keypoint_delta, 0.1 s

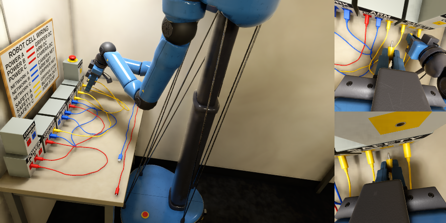R -354 832 1293, -41 91 2, 5 0 100, 12. L -296 692 1167, -40 89 21, 5 -21 98, 12. Base. Camera 1711, 9 58 81, 99 -15 0

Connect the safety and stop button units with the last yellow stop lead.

R501500500500499513498500489 L500500500500503487501498511 B500500500
